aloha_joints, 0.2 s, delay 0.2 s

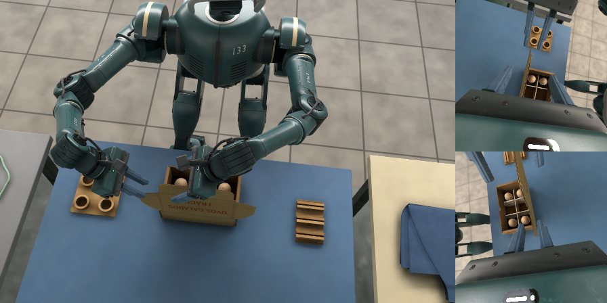R joints 94 30 -58 60 -71 98 -51, 569 -138 211, 1 63 -77, 100 -1 0, 25. L joints 105 8 -69 48 -66 89 -41, 562 -40 255, 1 -62 -78, -100 -2 0, 75. Torso joints 242. Base. Camera 959 85 1189, -47 -2 -88, -11 99 4
[1.831, 0.141, -1.209, 0.839, -1.160, 1.547, -0.714, 0.68, 1.634, 0.527, -1.018, 1.052, -1.231, 1.710, -0.888, 0.23, 0.242, 0.000, 0.000, 0.000]

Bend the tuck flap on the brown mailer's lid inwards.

[1.831, 0.141, -1.208, 0.839, -1.160, 1.547, -0.714, 0.68, 1.554, 0.498, -1.041, 1.123, -1.261, 1.610, -0.853, 0.23, 0.242, 0.000, 0.000, 0.000]
